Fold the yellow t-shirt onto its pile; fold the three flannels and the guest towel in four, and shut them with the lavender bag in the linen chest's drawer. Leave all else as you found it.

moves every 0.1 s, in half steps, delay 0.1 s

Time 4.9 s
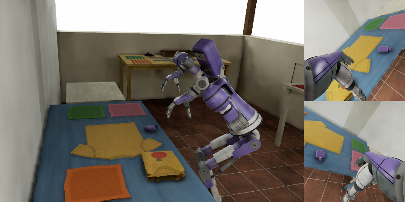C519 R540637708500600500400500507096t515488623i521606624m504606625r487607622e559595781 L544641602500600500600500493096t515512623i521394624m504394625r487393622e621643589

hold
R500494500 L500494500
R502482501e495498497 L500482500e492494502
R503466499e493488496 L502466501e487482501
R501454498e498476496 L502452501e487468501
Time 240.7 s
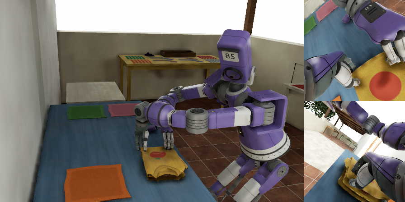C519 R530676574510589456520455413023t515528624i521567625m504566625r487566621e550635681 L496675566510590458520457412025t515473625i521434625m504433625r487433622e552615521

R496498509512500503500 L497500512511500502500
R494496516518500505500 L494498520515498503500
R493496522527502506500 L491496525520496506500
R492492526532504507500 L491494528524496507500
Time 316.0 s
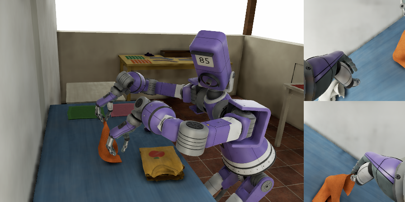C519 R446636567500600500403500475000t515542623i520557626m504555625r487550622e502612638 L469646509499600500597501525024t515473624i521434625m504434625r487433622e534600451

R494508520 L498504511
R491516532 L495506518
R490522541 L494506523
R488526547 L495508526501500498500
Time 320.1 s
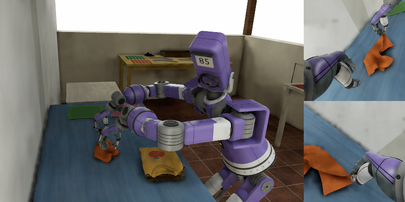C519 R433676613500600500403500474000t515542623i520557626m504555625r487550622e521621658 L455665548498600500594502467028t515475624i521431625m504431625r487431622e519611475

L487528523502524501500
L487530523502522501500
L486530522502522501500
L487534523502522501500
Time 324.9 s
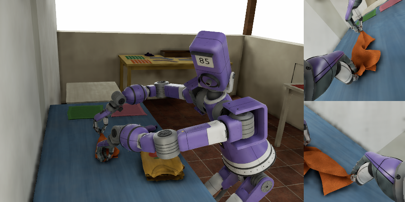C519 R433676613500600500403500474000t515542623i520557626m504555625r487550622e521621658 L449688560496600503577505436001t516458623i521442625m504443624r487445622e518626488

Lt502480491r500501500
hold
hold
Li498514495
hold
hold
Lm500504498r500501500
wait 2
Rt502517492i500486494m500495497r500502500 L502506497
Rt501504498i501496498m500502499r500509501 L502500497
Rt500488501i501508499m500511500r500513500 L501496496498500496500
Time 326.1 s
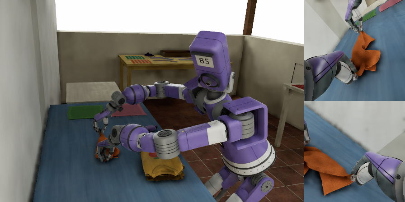C519 R433676613500600500403500474000t515542623i520557626m504555625r487551622e521621658 L449688560496600503577505436000t515458623i520442625m504444624r487447622e518626488

Rt499483502i500512500m500513501r500517500 L499492497498500496500
Rt499481502i500513500m500512501 L499486497498500496500t503480491
R500500500500502500500t500490501i500507500m500505500 L501482496497500498500m501504499
Rt500497500i500501500 L499478494497498498500
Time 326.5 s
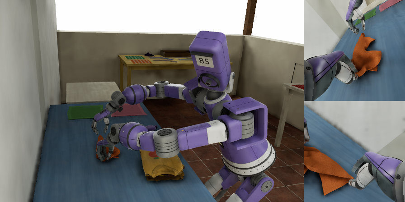C519 R433676613500600500403500475030t515524624i521570625m504569625r487569622e521621658 L449685559499600501577502436000t515457623i520442625m504444624r487447622e517624488

R500500500 L499476494i500515494
Rt500501500 L500474493499498497500m500505498
R500498500 L499472490499496497500
L498468489498496499500r500501500
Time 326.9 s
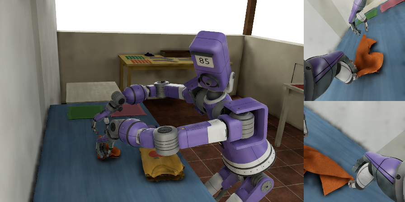C519 R433676613500600500403500475029t515524624i521569625m504569625r487569622e521621658 L449680557500600500578500438000t516457623i521442625m504445624r487447622e517621486

R500498500 L498468489498496499500
R503496499500498500500 L498464484498496499500
R507490500500496500500 L498462482500496500500e501472484
R516478498500492500500 L498454474500494500500
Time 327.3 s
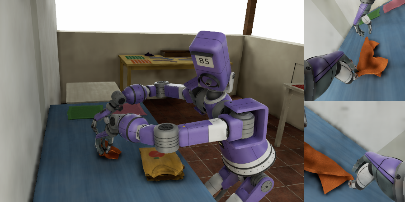C519 R434675613500600500404500474029t515525624i521569625m504569625r487569622e522621658 L449672554501600499580499440000t516457623i521442625m504445624r487448622e517616484

R525468495500488500500 L496448466500492500500
R533460493501486498500 L494446458500488500500
R539456492500482500500 L494444455500488500500
R540464491500482500500 L496450456498488499500
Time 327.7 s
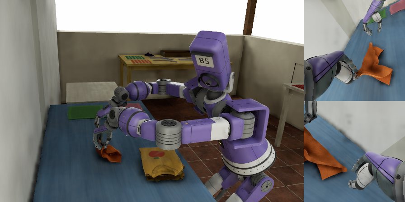C519 R440667612500600500407500464029t515525624i521569625m504569625r487569622e526617661 L448661546500600499584499446000t516457623i521442625m504445624r487448622e518610478

R541472489500482500500 L496456459500488500500
R541478482499482497500 L495462461500488500500
R544480477499482497500 L496468463500488500500
R549482470500480500500 L494470462498486499500e509478482
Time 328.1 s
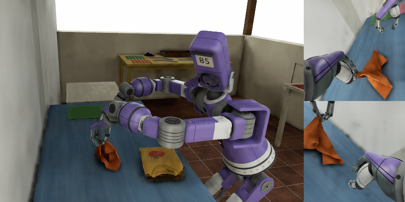C519 R448662609500600500412500453029t515525624i521569625m504569625r487569622e530615664 L447654538501600499588499453000t515457623i521442625m504445624r487448622e520607474

R551486467500480500500 L494472465500488500500e508476484
R549490463498480499500 L495476468500488500500
R546492463498482499500 L497482472500488500500
R536496471500486500500 L497488479498490499500
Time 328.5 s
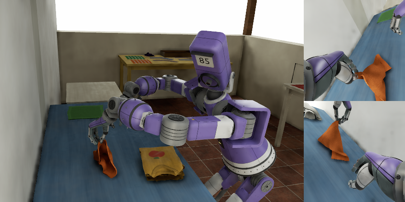C519 R460659601500600500420500440029t515525624i521569625m504569625r487569622e534612666 L446648531501600499593499462000t515457623i521442625m504445624r487448622e522602469

R526498479501490498500 L497490483500494500500
R515500488 L498496492500496500500
R506500494498498499500
R500500500
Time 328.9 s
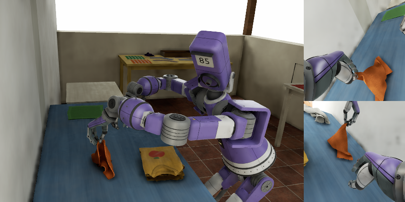C519 R463659598500600500423500436029t515525624i521569625m504569625r487569622e534612666 L445647528501600499594499465000t515457623i521442625m504445624r487448622e522601469

hold
hold
hold
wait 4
R500496493500498500500 L493488493
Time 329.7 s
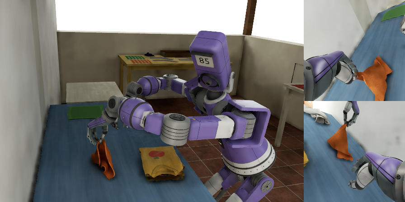C519 R463659598500600500423500436029t515525624i521569625m504569625r487569622e534612666 L445647529501600499594499465000t515457623i521442625m504445624r487448622e522601469

R504490483 L487476484
R505486474500496500500 L481466475
R506484466502494501500 L474462466502500501500
R504484457500492500500e471504483 L473462458
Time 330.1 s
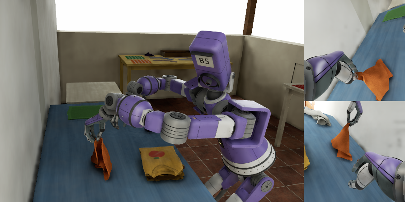C519 R464656593500600500425500434029t515525624i521569625m504569625r487569622e531613665 L441640524501600500594499465000t515457623i521442625m504445624r487448622e522600469

R505484453500492500500e469502482 L474466452
R503488452500492500500 L479476448
R502494451500492500500 L484490448
R500496450500492500500 L489504445499502502500
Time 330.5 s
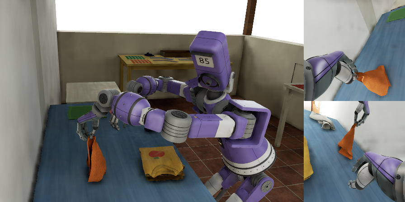C519 R465654584500600501428500430029t515525624i521569625m504569625r487569622e526614662 L437635514500600500594500465000t515457623i521442625m504445624r487448622e523598469

R499498447500492500500 L493516442500506500500
R496500445500490500500 L496528437500508500500
R495502446500490500500 L499534437500510500500e516520472
R496502452500492500500 L504536440500510500500e517518471
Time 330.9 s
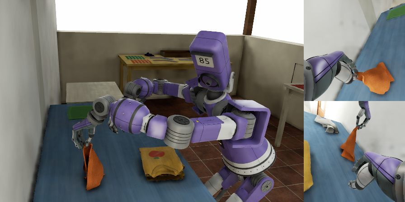C519 R464654572500600501434501425029t515525624i521569625m504569625r487569622e516617654 L436640501500600500592500460000t515457623i521442625m504445624r487448622e525602463

R499500454499494502500 L509538443500508500500
R502502458500494500500 L512540450500508500500
R502502461500492500500 L514538454500508500500
R503506463500492500500 L515544455500506500500
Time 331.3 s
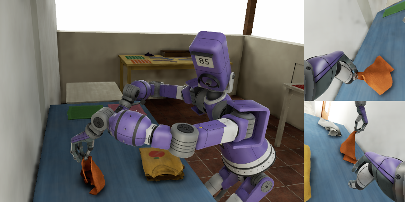C519 R464654562500600501438501422029t515525624i521569625m504569625r487569622e510620648 L438648489500600500589500454000t515457623i521442625m504445624r487448622e529608457

R501508467500494500500e483500479 L517546456500506500500
R502508472500494500500 L518544462500506500500
R502506475 L518540469500506500500
R502506482500496500500 L515534477
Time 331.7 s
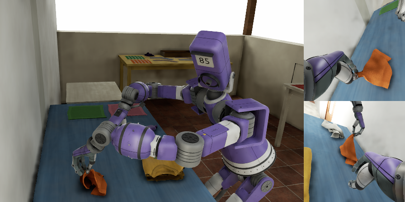C519 R464656556500600501441501419029t515525624i521569625m504569625r487569622e507620643 L442658481500600500587500451000t515457623i521442625m504445624r487448622e533613452

R503504488 L511524483500502500500
L507514490
R501502498
hold
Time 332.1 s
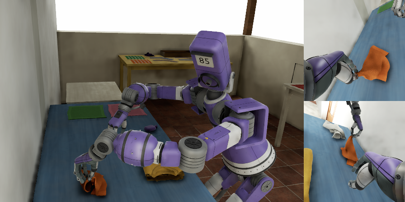C519 R465656554500600501442501419029t515525624i521569625m504569625r487569622e506621642 L443661479500600500586500450000t515457623i521442625m504445624r487448622e535615450

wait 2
R499498502498498499500 L499490504502500501500
R499494504 L499476512502500504500
R497492508 L501458517503498507500
R496490509500498500500 L503446521504496508500
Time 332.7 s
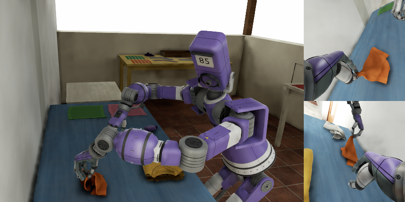C519 R464655555501600500443500418029t515525624i521569625m504569625r487569622e506620643 L443656481497600501587503450000t515457623i521442625m504445624r487448622e536613449

R498490511 L504438522506494509500e512472486
R498488511500498500500 L505430525507494512500e518470483
R497488512499498502500 L508428527508494513500e518472483
R497486512499496502500 L512428525508494513500
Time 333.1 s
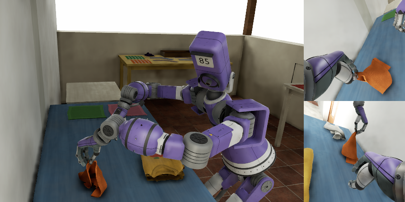C519 R464653557500600500444500417029t515525624i521569625m504569625r487569622e507619644 L444642486489599506588512454000t515457623i521442625m504445624r487448622e539608446

R498488511 L513430523507494514500
R495488511500498500500 L514430519507494514500
R497490512498498499500 L517428518507492514500
R498490511497496501500 L521432519507492514500
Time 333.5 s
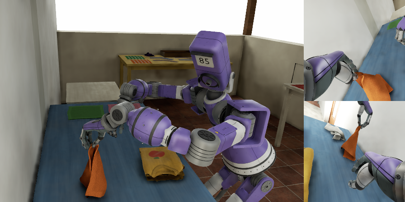C519 R463651560500600499446499416029t515525624i521569625m504569625r487569622e508619645 L446629490480597510588522459000t515457623i521442625m504445624r487448622e541604443

R498490511496496502500 L524430521508492517500
R498490511496496502500 L528432519508490517500e527474482
R498490511496498502500 L531432518507488519500
R498488511495498504500 L533434519507488519500
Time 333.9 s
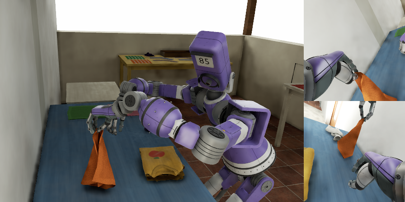C519 R463648562499600496448496415029t515525624i521569625m504569625r487569622e510618648 L452613495465593513587537468000t515457623i521442625m504445624r487448622e548599439

R498490511495498504500 L532440517506490516500t503480491
R498492511495496504500 L530448513504492515500
R498494506 L525458509504492512500
R499496504496498502500 L519468508503494509500i499516494
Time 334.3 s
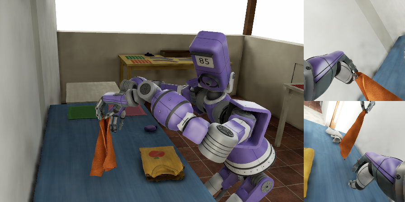C519 R462646564496600493450492414029t515525624i521569625m504569625r487569622e512618650 L458601498454588513584548476000t515456622i521442625m504444624r487448622e552596437

L509486504
hold
L500500500
R500500500
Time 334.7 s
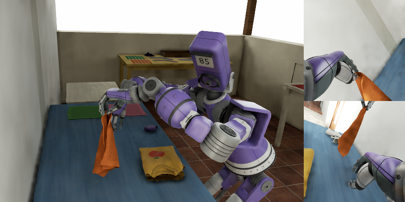C519 R462646564496600492450491414029t515525624i521569625m504569625r487569622e513618651 L459599498452587513584550477000t515456623i522442626m504444624r487448622e553596436

hold
hold
hold
hold
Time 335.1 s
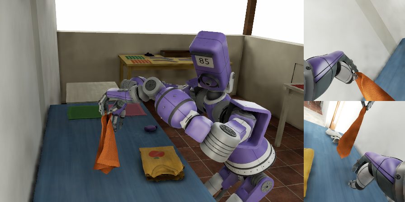C519 R462646564496600492450491414029t515525624i521569625m504569625r487569622e513618651 L459599498452587514584550477000t515456623i522442626m504444624r487448622e553596436

hold
hold
hold
hold
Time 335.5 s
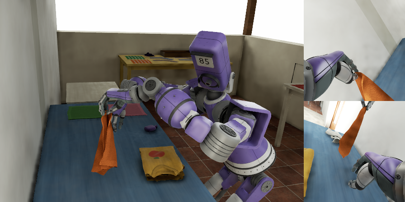C519 R462646564496600492450491414029t515525624i521569625m504569625r487569622e513618651 L459599498452587514584550477000t515456623i522442626m504444624r487448622e553596436

hold
hold
hold
hold
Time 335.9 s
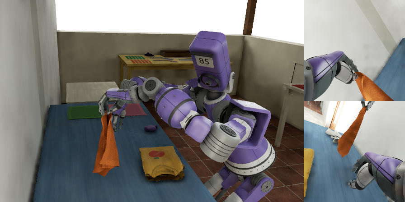C519 R462646564496600492450491414029t515525624i521569625m504569625r487569622e513618651 L459599498452587514584550477000t515456623i522442626m504444624r487448622e553596436

hold
hold
B500499500
B500495500
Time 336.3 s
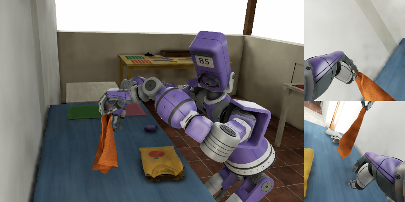C519 R462646564496600492450491414029t515525624i521569625m504569625r487569622e513618651 L459599498452587514584550477000t515456623i522442626m504444624r487448622e553596436

B500490500
B500484500
B500478500
B500474500
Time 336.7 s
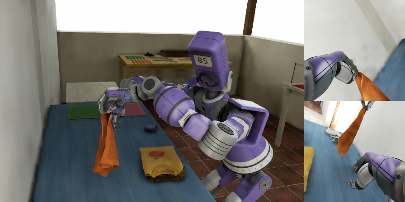C519 R461646569496600492450491414029t515525624i521569625m504569625r487569622e512618655 L458599503452587514584550477000t515456623i522442626m504444624r487448622e552596440

B500471500
B500467500
B500465500
B500464500
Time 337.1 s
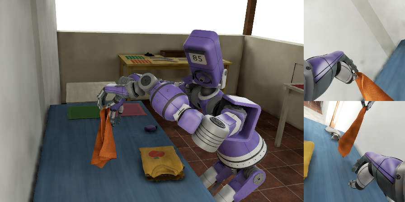C519 R457646583496600492450491414029t515525624i521569625m504569625r487569622e508618670 L454599517452587514584550477000t515456623i522442626m504444624r487448622e548596456

B500462500
B500463500
B500463499
B500466499
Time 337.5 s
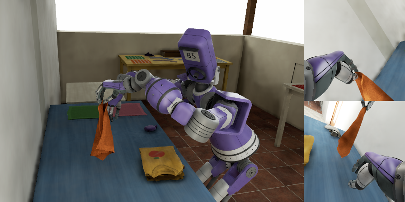C519 R453646599496600492450491414029t515525624i521569625m504569625r487569622e504618686 L450599533452587514584550477000t515456623i522442626m504444624r487448622e543596471

B500469500
B500472500
B500476500
B500480500
